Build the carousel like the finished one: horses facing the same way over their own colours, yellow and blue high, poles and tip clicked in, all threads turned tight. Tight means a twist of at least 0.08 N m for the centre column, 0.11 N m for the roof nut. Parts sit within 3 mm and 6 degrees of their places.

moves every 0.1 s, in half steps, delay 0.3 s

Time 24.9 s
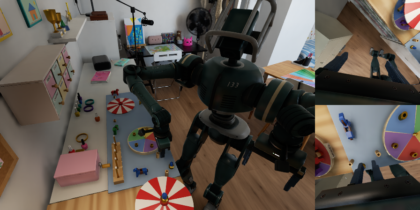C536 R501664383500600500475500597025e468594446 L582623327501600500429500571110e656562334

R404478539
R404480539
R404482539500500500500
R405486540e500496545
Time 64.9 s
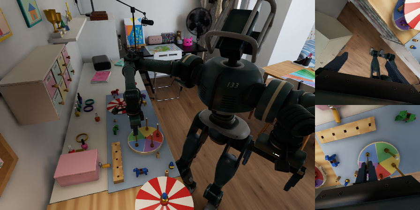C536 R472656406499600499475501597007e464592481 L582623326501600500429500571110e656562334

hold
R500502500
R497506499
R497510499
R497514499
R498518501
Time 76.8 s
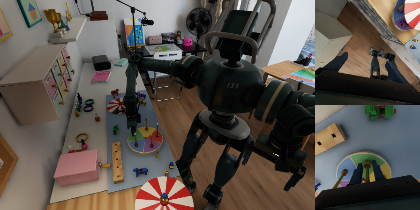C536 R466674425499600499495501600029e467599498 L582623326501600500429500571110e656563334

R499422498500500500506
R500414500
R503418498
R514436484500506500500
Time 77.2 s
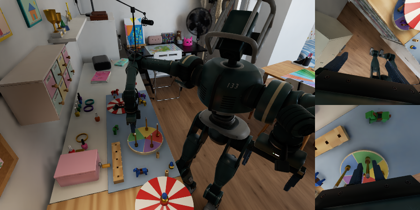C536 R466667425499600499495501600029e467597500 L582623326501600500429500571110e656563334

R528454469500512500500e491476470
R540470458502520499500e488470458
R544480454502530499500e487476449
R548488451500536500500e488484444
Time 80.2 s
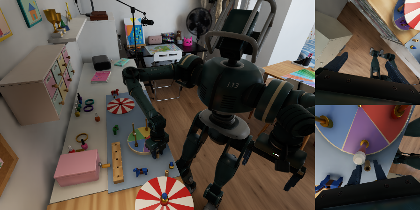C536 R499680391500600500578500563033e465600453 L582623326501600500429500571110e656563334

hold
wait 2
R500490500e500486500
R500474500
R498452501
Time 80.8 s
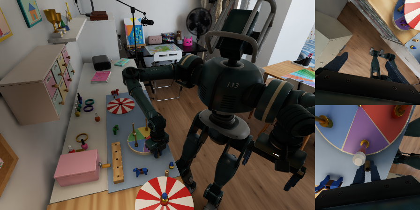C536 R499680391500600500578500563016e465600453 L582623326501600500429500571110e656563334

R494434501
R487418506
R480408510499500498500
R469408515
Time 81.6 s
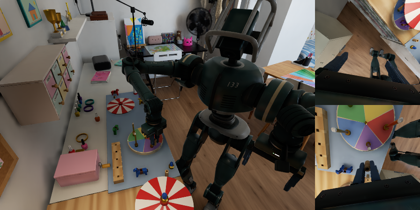C536 R495656394500600499578500562016e464588462 L582623326501600500429500571110e656562334

R426484539e503500557
R440506533e502508541
R457520522
R478526509
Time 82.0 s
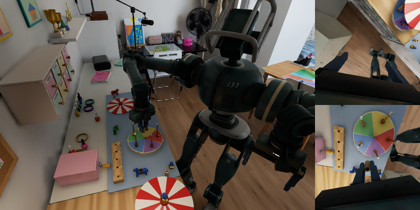C536 R481643401500600499578501562016e464584475 L582623326501600500429500571110e656562334

R492524503
R500516500
hold
hold
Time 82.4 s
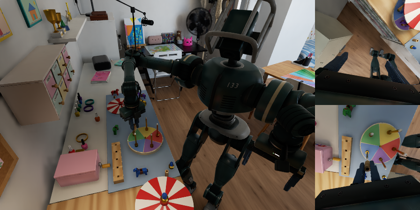C536 R471646406500600498578501562016e464587481 L582623326501600500429500571110e656563334

R500500500
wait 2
R500508500
R500516500
R500522500
R500524500501498502500
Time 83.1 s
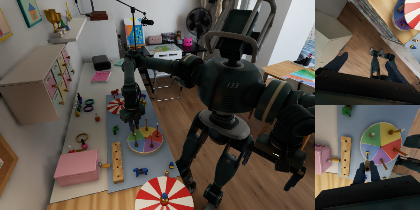C536 R471648406500600498578501562016e464587481 L582623326501600500429500571110e656563334

R500528500
R500536500500500500500
R500550500
R500560500
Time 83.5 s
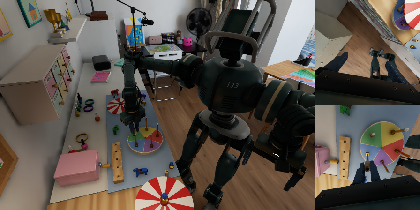C536 R471652406499600499578501563016e464589481 L582623326501600500429500571110e656563334

R500560500
R500552500
R500538500
R500522500e500502496
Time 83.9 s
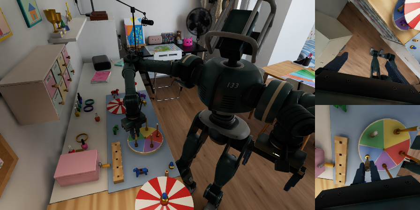C536 R471663405499600499578501563016e463593480 L582623326501600500429500571110e656563334

R500510500
hold
hold
R500502500500500500512
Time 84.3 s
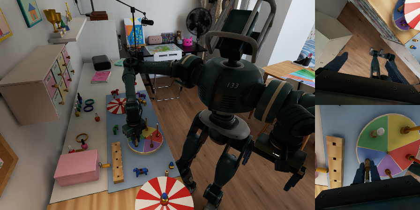C536 R471671405499600499578501563016e463596478 L582623326501600500429500571110e656563334

hold
hold
hold
R500498500
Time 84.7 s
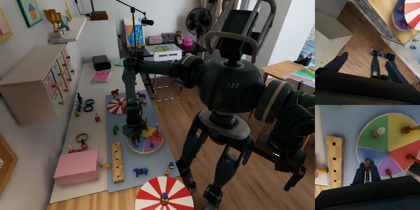C536 R471671405499600499578502563021e463596478 L582623326501600500429500571110e656563334

R500486500
R500468500
R499442498
R497422499
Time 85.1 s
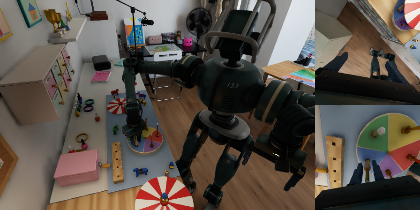C536 R471671405499600499578501563028e463596478 L582623326501600500429500571110e656563334

R495420508
R490428522
R479444549502502499500
R467456572502504499500e515494573
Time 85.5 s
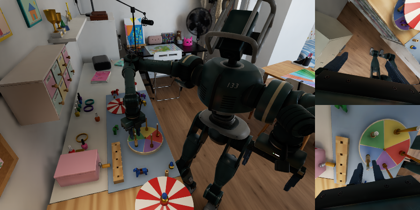C536 R471658406499600498578502563028e464592480 L582623326501600500429500571110e656563334

R462472590502506499500e522504588
R458486599500506500500e530516597
R456498603500506500500e536522591
R455502601502508499500
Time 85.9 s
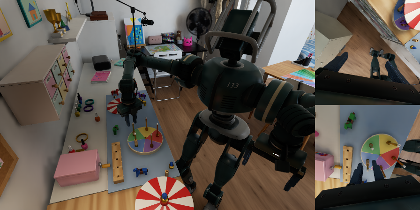C536 R466647415499600499579501562028e466589491 L582623326501600500429500571110e656563334

R456506600502508499500
R455510601500508500500
R456516603500508500500
R456518603503508501500
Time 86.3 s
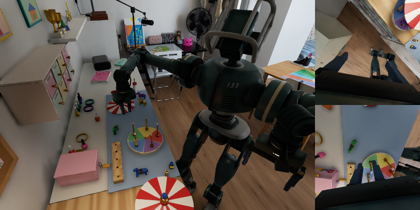C536 R455646440500600499582501557028e473594511 L582623327501600500429500571110e656563334

R456518600503508501500
R456520600502510499500
R456522600502510499500
R455524599501508502500
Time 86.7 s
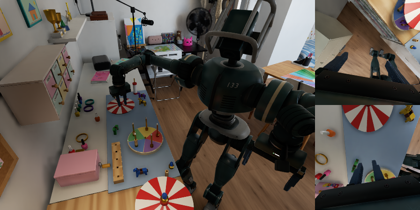C536 R445649462500600499586501552028e483601526 L582623327501600500429500571110e656563334

R457526597501508502500e530520521
R458528599500508500500
R457528597500508500500
R457530597503508501500
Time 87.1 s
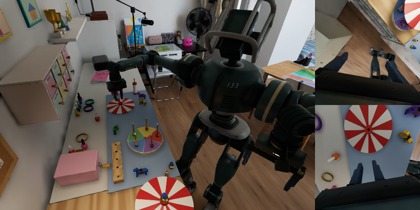C536 R436654484500600499589500546028e491605533 L582623326501600500429500571110e656563334

R457532597503508501500
R457534597501508502500
R457538597501506502500
R458540592500504500500
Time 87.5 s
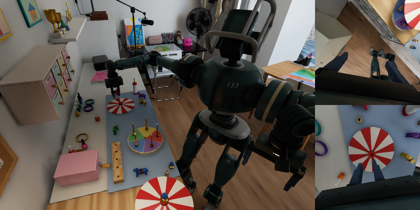C536 R426660505500600500591500540028e495607536 L582623326501600500429500571110e656563334

R463540577500504500500
R470540561
R483534537
R494528513
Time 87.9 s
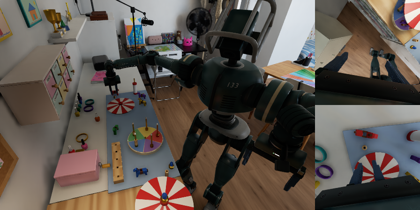C536 R417669526501600499593499536028e492605534 L582623327501600500429500571110e656563334

R498516501501500502500
hold
hold
hold
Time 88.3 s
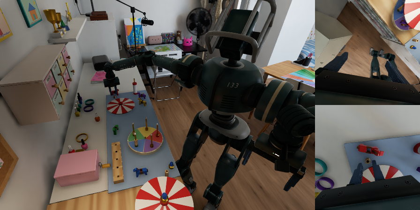C536 R414676532501600500593500536028e487604530 L582623326501600500429500571110e656563334

hold
R500506500
R501512502
R501518502
R501524502
R501522502
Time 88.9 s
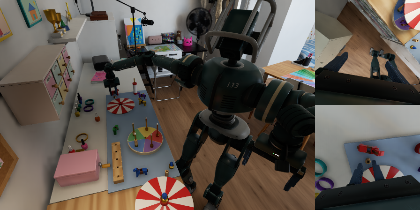C536 R414676532500600500593500536028e487604529 L582623326501600500429500571110e656563334

R500514500
hold
R500502500
hold
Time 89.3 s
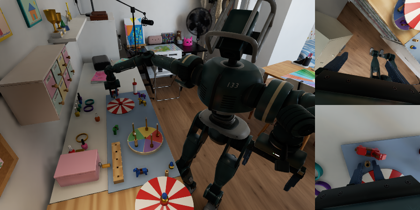C536 R414681533500600500593500536028e486603528 L582623326501600500429500571110e656563334

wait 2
R502504499
R502510499502500499472
R501508502
hold
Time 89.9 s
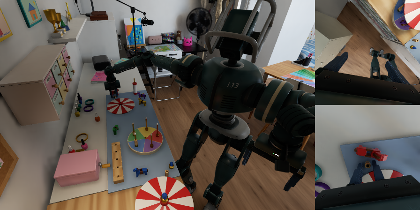C536 R414682533500600500593500536028e486603528 L582623326501600500429500571110e656563334

hold
hold
hold
R502488499
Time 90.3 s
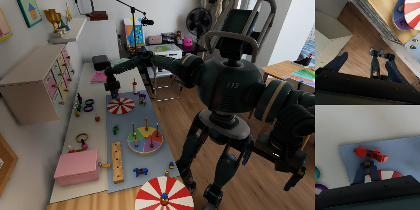C536 R414683533501600501593499536015e485603527 L582623326501600500429500571110e656563334

R504474495
R515460479
R528450459
R541446441
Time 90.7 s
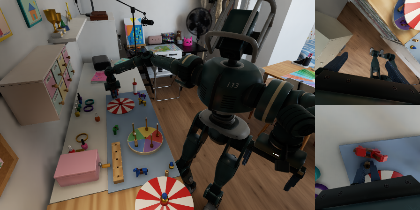C536 R414682533501600501593499536015e486603528 L582623326501600500429500571110e656563334

R551448431
R556456423
R560464418
R560468415497500499500
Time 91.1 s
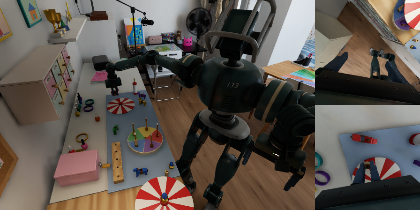C536 R420672525500600501593500536015e494605535 L582623327501600500429500571110e656563334

R559470414e518506510
R559474414e507508503
R559476414e500504500
R561476413e492500495
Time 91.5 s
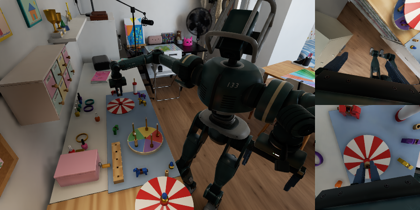C536 R433663508499600501593501536015e501605540 L582623326501600500429500571110e656563334

R563478411e486498492
R562480414e482498490
R563480416
R563480416
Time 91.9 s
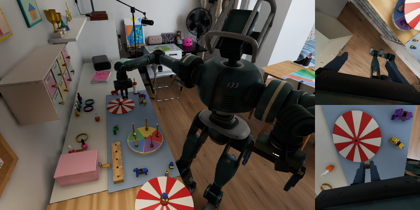C536 R446657489499600500593501536015e502606540 L582623326501600500429500571110e656562334

R566482417
R566484417
R567484418
R567486418498500501500
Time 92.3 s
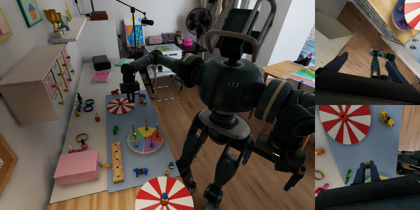C536 R458653473499600500593501536015e496604537 L582623327501600500429500571110e656562334

R567486418
R567488418
R566490417
R566494417
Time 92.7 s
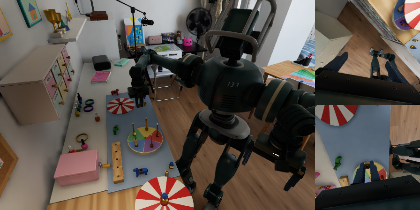C536 R475649453499600500593501536015e485600528 L582623327501600500429500571110e656562334

R565496419e449468395
R557504429e461470404
R543510445e474486420
R523520469e486502455
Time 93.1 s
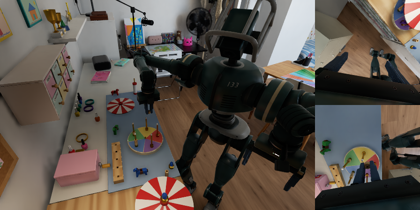C536 R489647435499600500593501536015e471596509 L582623326501600500429500571110e656562334

R508524490
R500516500
hold
hold
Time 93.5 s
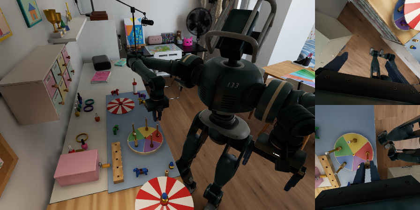C536 R499648424499600499593501536015e465592491 L582623326501600500429500571110e656562334

hold
hold
R499506498
R499514498
R499520498
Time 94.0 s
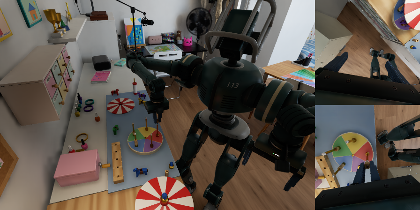C536 R499651423499600499593501536015e465593491 L582623326501600500429500571110e656563334

R500522500
R500528500
R500538500
R500552500
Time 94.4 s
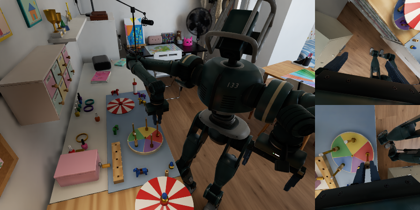C536 R499654423499600499593501536015e465594491 L582623326501600500429500571110e656563334

R500560500
R500558500
R500552500
R500538500e499510494
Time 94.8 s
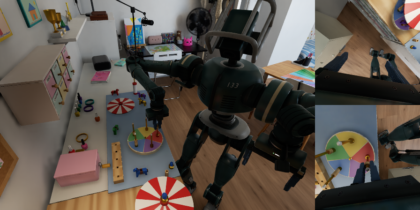C536 R499664423499600499593501536015e465598490 L582623326501600500429500571110e656563334

R500522500
R500508500
hold
R500502500
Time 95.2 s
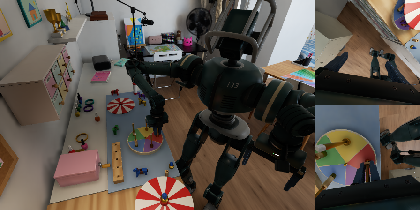C536 R499674423500600499593501536015e464602488 L582623326501600500429500571110e656563334

hold
R500502500500500500513
hold
hold
hold
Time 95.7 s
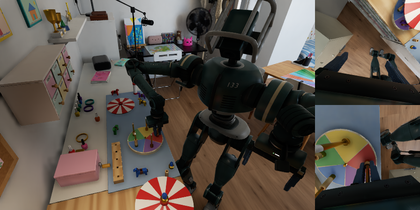C536 R499674423499600499593501536016e464602488 L582623327501600500429500571110e656563334

R500496500
R500486500
R500472500
R499446498
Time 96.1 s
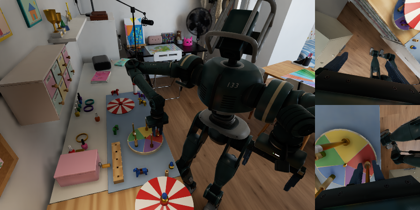C536 R499674423499600499593501536028e464602488 L582623326501600500429500571110e656563334

R498422497
R500418496
R503424489
R506442468500502500500e497466462
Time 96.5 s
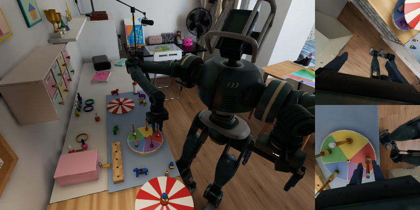C536 R499668423499600499593501536028e464600489 L582623326501600500429500571110e656563334

R510460444
R515480418500504500500
R519498401502506499500
R520514396502506499500
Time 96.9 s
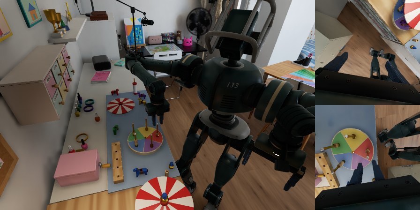C536 R499652420499600499594501535028e464593487 L582623327501600500429500571110e656563334

R520524396500506500500
R519532398498506501500
R517540400500506500500e526516401
R517546402500506500500e532518407
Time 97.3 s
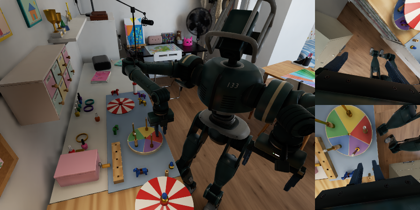C536 R504651397500600500595500531028e464590464 L582623326501600500429500571110e656563334

R516552408
R513554423498504501500
R510552444
R505544471
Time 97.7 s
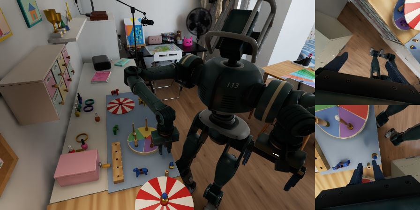C536 R508658378500600501596500527028e470594442 L582623326501600500429500571110e656563334

R499534491
R497518499
R498506501
hold
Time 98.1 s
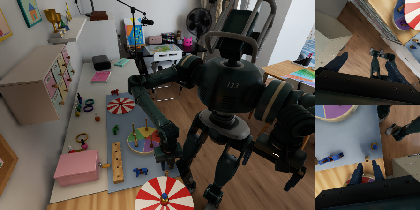C536 R510669365500600501597500526028e475600430 L582623326501600500429500571110e656563334

hold
R500500500
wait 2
R500508500
R500518500
R500530500
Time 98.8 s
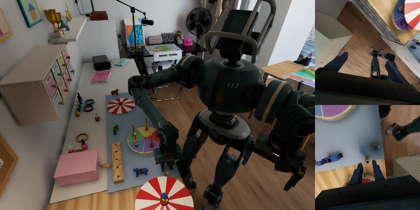C536 R510671365500600500597500526028e475601430 L582623326501600500429500571110e656563334

R501538497499500498500
R499534498
R500524500
hold
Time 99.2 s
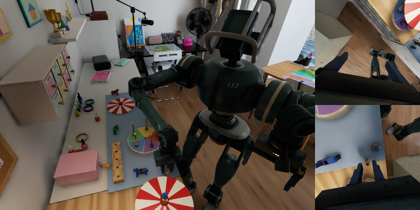C536 R510675365500600500597500526028e476603430 L582623326501600500429500571110e656563334

hold
R500500500
hold
hold
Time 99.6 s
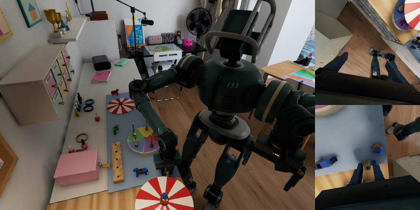C536 R510680365501600500597500526028e476606430 L582623326501600500429500571110e656563334

R501502502
R499504503501500502472
hold
R500502500
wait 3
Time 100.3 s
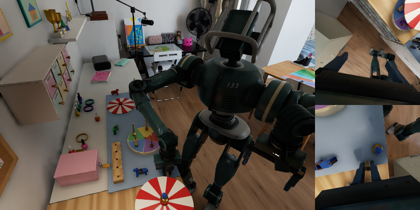C536 R510680365500600500597500526017e476606430 L582623326501600500429500571110e656563334

R500490500
R499474503
R496450509
R493432519
R486422537
R479422553
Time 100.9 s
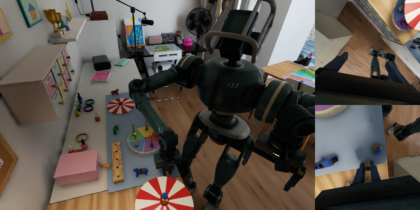C536 R510678366500600500597500526016e476605430 L582623326501600500429500571110e656563334

R474430568
R472438576
R468446581e474464587
R467452584
